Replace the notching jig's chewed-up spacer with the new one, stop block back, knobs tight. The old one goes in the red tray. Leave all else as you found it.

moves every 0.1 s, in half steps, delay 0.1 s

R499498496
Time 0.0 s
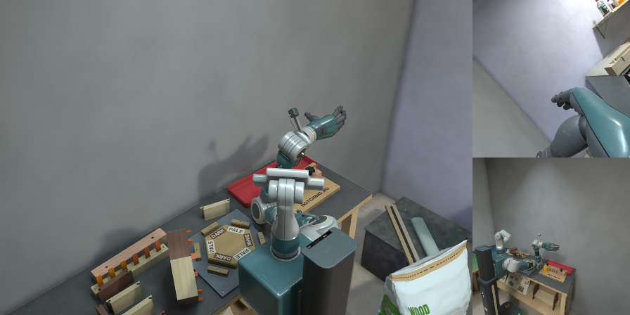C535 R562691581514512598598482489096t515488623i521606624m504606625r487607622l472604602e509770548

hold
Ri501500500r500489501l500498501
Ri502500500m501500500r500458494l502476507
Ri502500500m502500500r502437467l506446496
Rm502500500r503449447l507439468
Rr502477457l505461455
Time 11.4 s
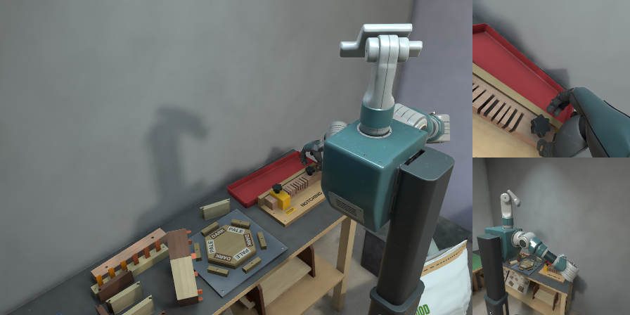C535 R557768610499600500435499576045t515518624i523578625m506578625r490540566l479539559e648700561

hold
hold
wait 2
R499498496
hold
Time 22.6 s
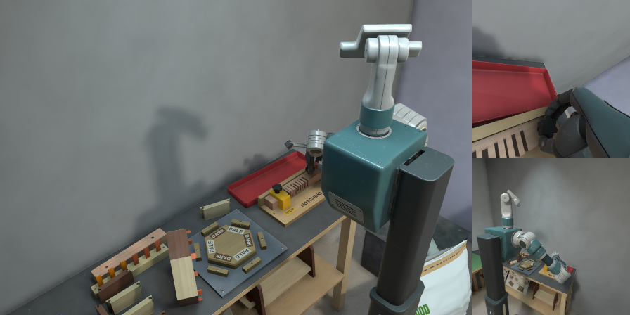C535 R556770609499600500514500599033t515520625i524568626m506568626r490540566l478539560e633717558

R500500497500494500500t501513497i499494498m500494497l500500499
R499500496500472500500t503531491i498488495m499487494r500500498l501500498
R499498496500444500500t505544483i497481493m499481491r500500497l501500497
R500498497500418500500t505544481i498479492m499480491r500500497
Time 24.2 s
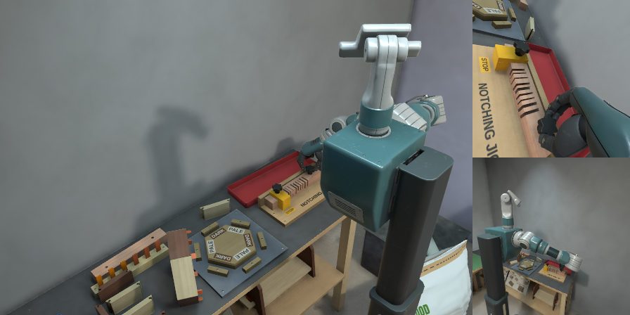C535 R556770609499600501401499514029t516525624i523568626m506568625r490541557l478541552e645689569

hold
R503492500500492500500
R503492500500472500500
R503492500499448498500
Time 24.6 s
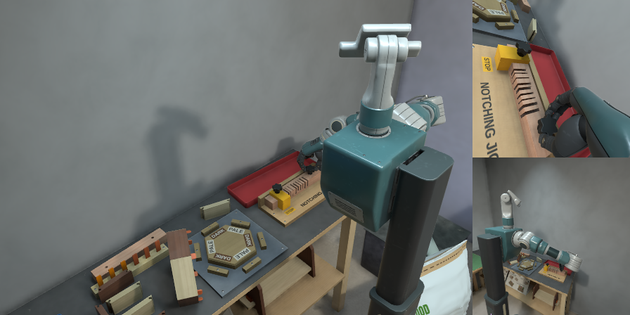C535 R556770609499600501400499506028t516525624i523569626m506568626r490543556l478542551e645690570

R501492502500426500500t501539483i498476491
R501492502500412500500
R503492500500408500500e429528526
R503492500500406500500e419520528
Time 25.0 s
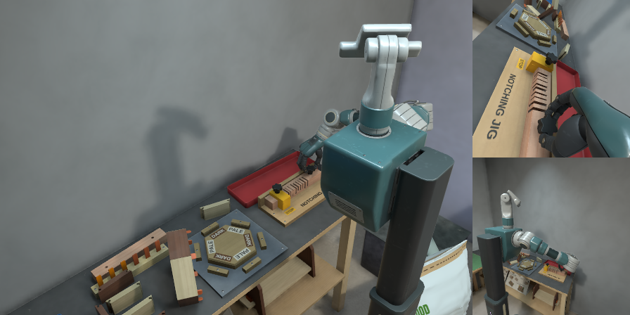C535 R556770608499600500413499451028t516525624i523569626m506568626r490543556l478542551e634696573

R501492502500406500500e412516529
R501492502502414499500
R501490502502428499500
R501490502500450497500
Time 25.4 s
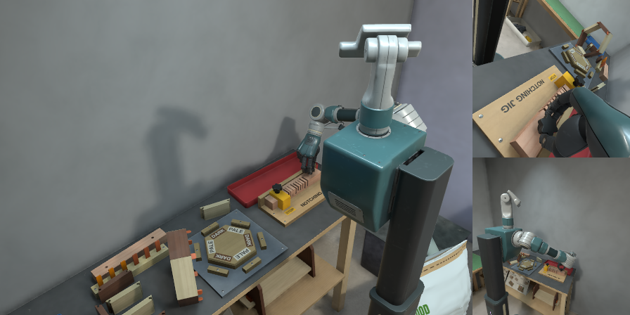C535 R556770608498600501455500411028t515525624i523568626m506568626r490543556l478542551e619699577

R501490502499474498500
hold
hold
R501490502502480499500
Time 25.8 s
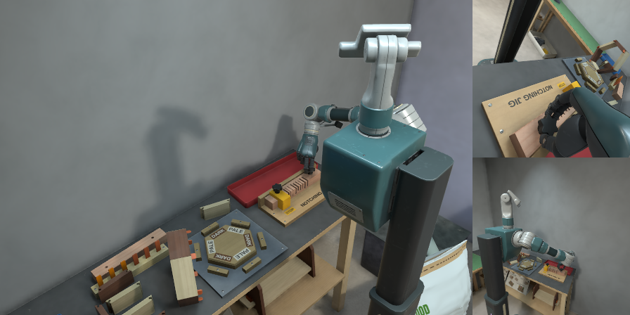C535 R556770608498600500466499406028t514525624i523568626m506569626r490543556l478542551e616699578

R501492502502456499500t502539483m499477489
R501490502502430499500
R500490503502416499500
R498490501502408499500
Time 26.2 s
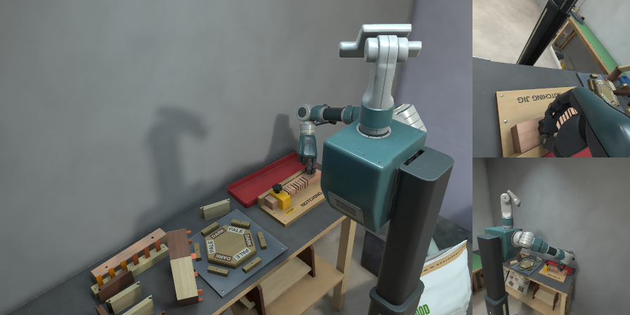C535 R556770608499600500508500400028t513525624i523568626m504569626r490543556l478542551e607699579

R498490501500408500500e450484510
R498490501500420500500
R498490501502438499500
R498490501502464499500
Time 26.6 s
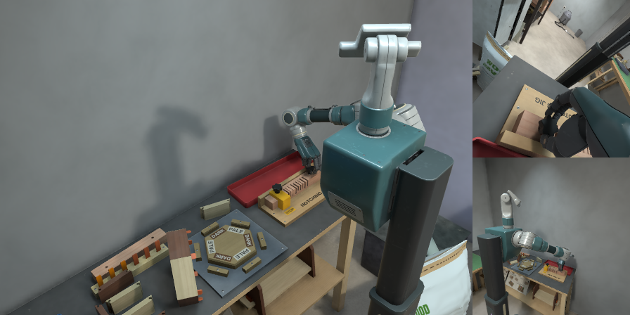C535 R556770608499600499559500419028t513525624i523568626m504569626r490543556l478542551e600697581

hold
hold
R497494500t503530489i498482494m501482492
R497498500t501511498i500494499m501494498
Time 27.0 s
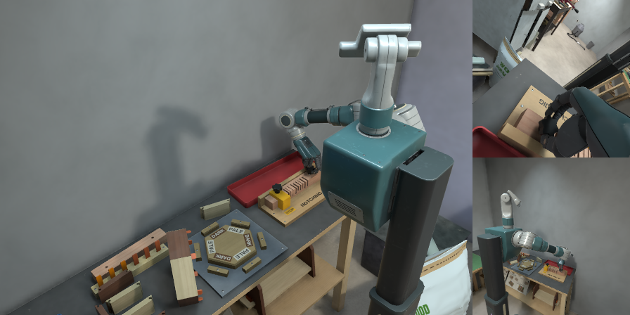C535 R556770608499600499564500423029t513525624i523568626m505569626r490543556l478542551e599697581

Rt500499500i500501500m499500500
Rt500499500i500501500m499501500
Rt500499500i500502500m499501500
R497498500501504502500t500498500i500502500m500501500
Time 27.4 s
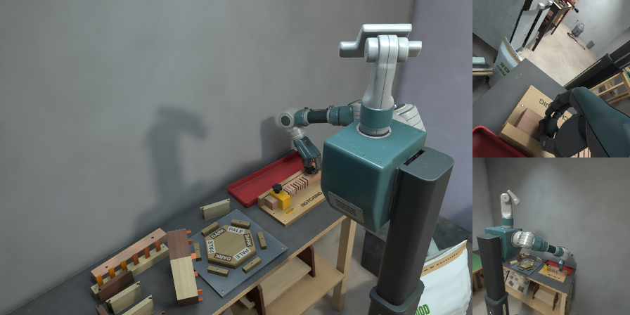C535 R556770608499600500564500423034t513523624i523571626m504572626r490543556l478542551e599697581

R499498498501526502500t501494500i500504500m500504500r500499501l500499501
R499498498502554499500t501490500i500510499m501509499r500499502l500500503
R500498497502584499500t502493500m502509498r500498506l500499504
R500498497500604500500i501503499m502504499r500499504l501498506
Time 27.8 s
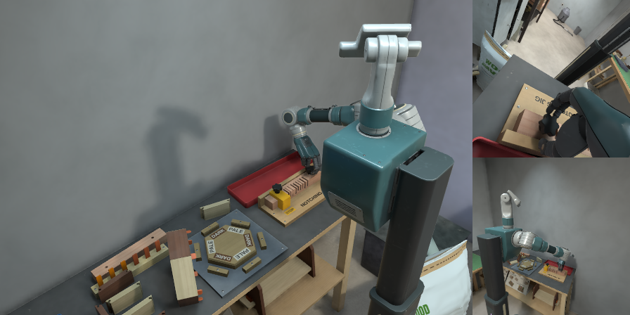C535 R556770609499600501525501403052t514514624i523581625m506581625r490541560l478541554e601698580

R504500495500614500500t501500500i501499500m501499500r500498504e568506491
R502498496500616500500r500498503l500499502
R502498496501616502500r500499503l500500502
R500498497501616502500m500499500
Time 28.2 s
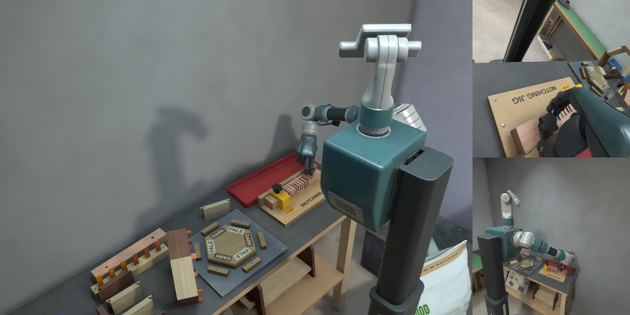C535 R556770609499600501455500411050t515515624i524579625m506579625r490539563l478540558e618699577

R500498497501616502500r500500502e606484471
R500498497501616502500r500501502
R502498496501608502500l501499501
R501498494501598502500
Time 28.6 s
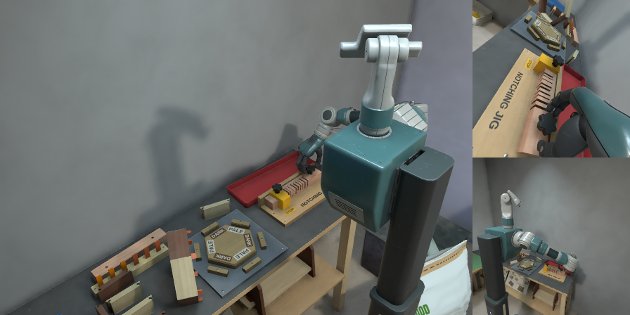C535 R556770609500600501404500471049t515515624i524579625m506579625r490540566l478540559e638694571

R499498496501586502500
R498498494501574502500
R498498494500564500500
R498498494498560501500e518500487
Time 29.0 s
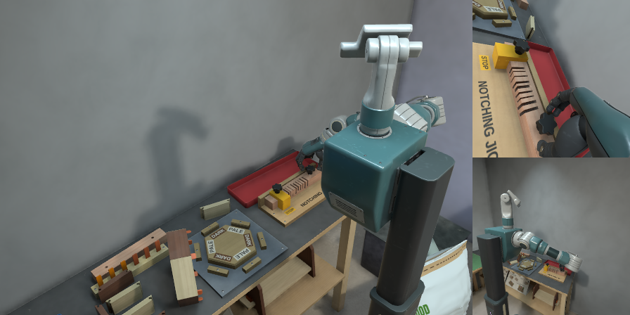C535 R556770609500600501403500525049t515515624i524579625m506579625r490540566l479539560e646688569

R497500492498562501500e515530474
R498500494500568500500e513556460
R499498496502570499500e506576451
R500498497502580499500
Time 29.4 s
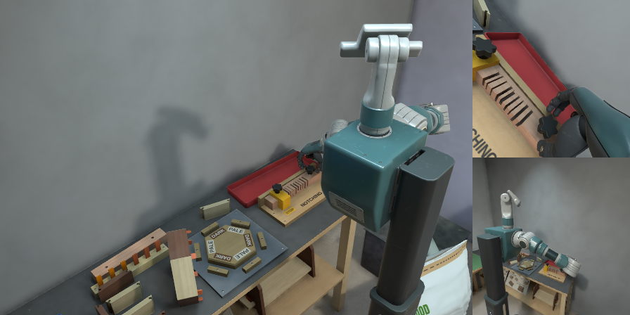C535 R556770608499600500424500565049t515515624i524579625m506579625r490540566l479539560e648698562

R500500500502596499500
R498498501502612499500
R499498498502618499500
R499498496502608499500
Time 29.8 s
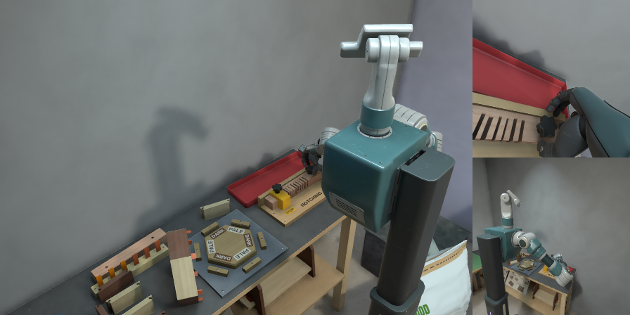C535 R556770609498600500498500600049t515515624i524579625m506579625r490540566l479539560e638719552

R498498497500590497500
R498498497499564498500
R498500497499532498500
R499500496
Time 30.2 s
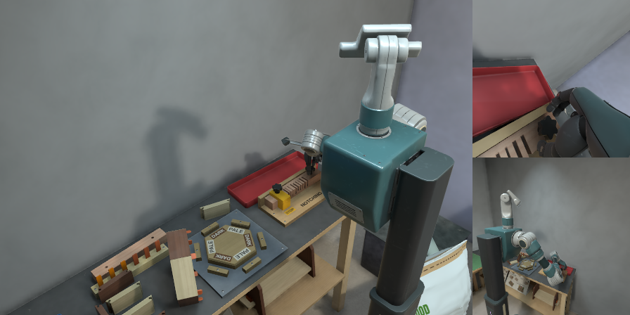C535 R556770609498600500534500594049t515515624i524579625m506579625r490540566l479539560e624728549

hold
hold
R499498496499496498500t500505500i500495500m500495500
R499500496
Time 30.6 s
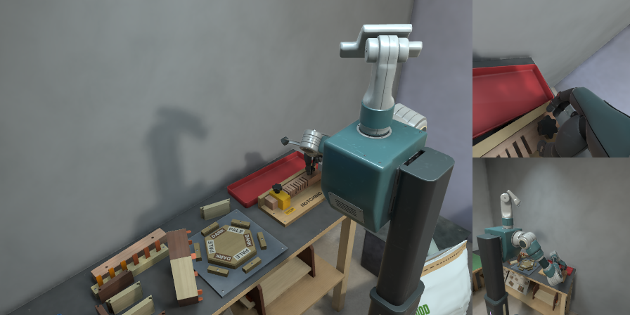C535 R556770608499600500533501594045t515517624i524577625m506576625r490540566l479539560e624728549

R499500496502496499500i500495500m500495500
Rt500504500i500495500m500495500
R500498497500498500500i500495500m500495500
Rt500503500i500495500m500495500
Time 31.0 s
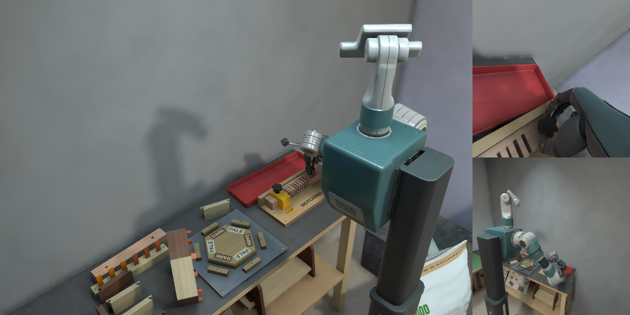C535 R556770608500600500532500595034t515521624i524571625m506571625r490540566l479539560e625728549

R500498497t500503500i500495500m501500500
R500498497500498500500t500503500i499500500m500501500
R499498496500480500500t501506499i499497499m500496499l500500499
R500498497500458500500t502522494i498488497m499487496r500500497l500500498e547470512
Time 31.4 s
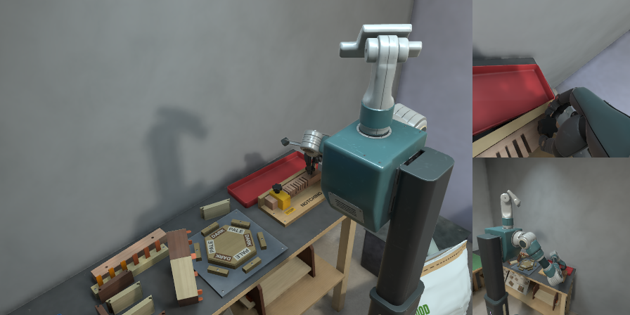C535 R556770608500600500523500597032t516523624i523570625m506570625r490540566l479539559e626727549

R500498497500434500500t504536486i498479493m499480492l501500497
R500498497500418500500t503539483i498477492m499480491r500500497
R500496497500408500500t503540482i498477492m499480491r500500497l501501497
R500494497500406503500r500500497
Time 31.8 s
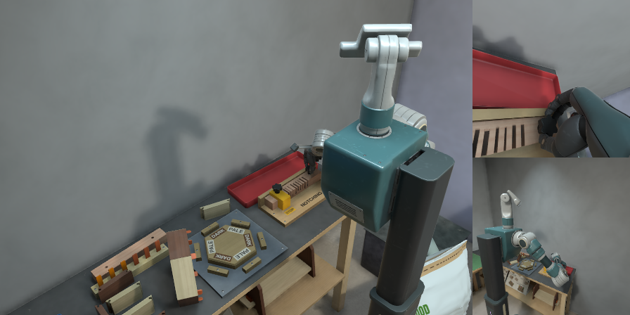C535 R556770608501600500474500596029t516525624i525569625m506568625r490540563l479539556e640716553

R500494497500408503500t503540483r500500497l500500498
R500492497498410501500r500500497l500500498
R500492497500422500500
R500490497500440503500i496477492r500501497l500501498
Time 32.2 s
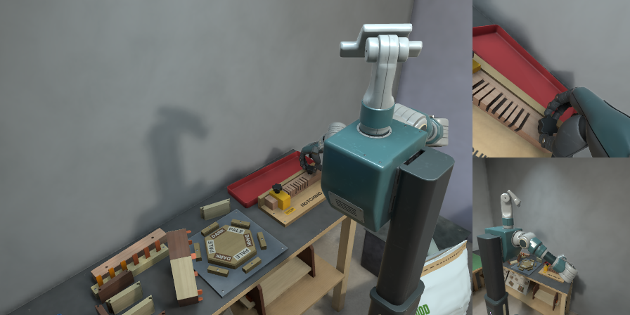C535 R556770608501600500423501563029t516525624i525569625m505568625r490540559l479540554e648700561

R502490499500466503500
R502490499501488502500
Rr499501499l500501499
hold
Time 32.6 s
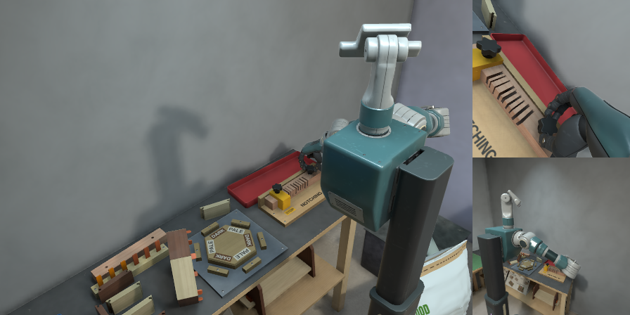C535 R556770608500600500414500551029t516525624i524569625m505568625r490541557l479541552e649696563

R499492498500496500500
R499492498500478500500t502539483r500501499l500501499
R500492497500458500500
R502492499500444500500e488474524
